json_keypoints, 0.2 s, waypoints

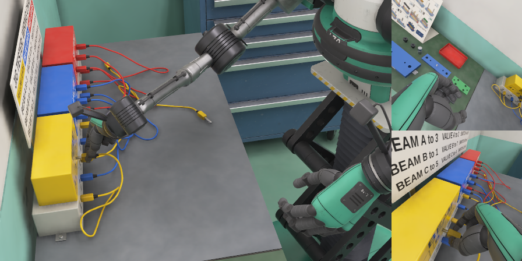R 644 -185 116, 43 -10 -90, -23 -97 -1, 3, tips 15 35 125, 16 62 126, 7 45 63, -10 43 56, -22 42 51. L 422 304 318, 14 -81 -57, -81 -42 40, 25, tips 15 -26 124, 21 -67 126, 4 -67 125, -12 -68 122, -27 -69 109. Base. Camera 805 795 939, -32 -71 -62, -90 43 -3
{"right": {"points": [591.6, -173.2, 223.5, 646.4, -173.8, 116.2, 641.0, -196.3, 116.0], "thumb": [15.1, 35.2, 124.7], "index": [15.6, 61.9, 125.8], "middle": [6.6, 44.7, 62.8], "ring": [-10.1, 43.4, 55.7], "little": [-22.0, 42.4, 50.9]}, "left": {"points": [404.3, 401.6, 385.9, 403.1, 294.6, 327.1, 440.0, 313.6, 309.0], "thumb": [15.3, -26.4, 124.3], "index": [21.0, -66.5, 125.6], "middle": [4.1, -66.9, 125.4], "ring": [-12.4, -67.6, 121.6], "little": [-27.4, -69.4, 109.4]}, "base": [0.0, 0.0, 0.000]}

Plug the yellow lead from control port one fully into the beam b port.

{"right": {"points": [592.0, -173.3, 223.4, 647.0, -172.9, 116.0, 641.2, -197.3, 115.8], "thumb": [15.4, 33.8, 124.6], "index": [14.6, 62.9, 125.8], "middle": [6.5, 44.2, 63.5], "ring": [-10.3, 43.7, 55.5], "little": [-21.5, 41.9, 51.2]}, "left": {"points": [404.6, 401.3, 385.9, 403.2, 294.3, 327.1, 440.4, 313.5, 308.9], "middle": [4.1, -67.3, 125.4], "ring": [-12.4, -67.5, 121.7], "little": [-27.3, -69.8, 109.4]}}
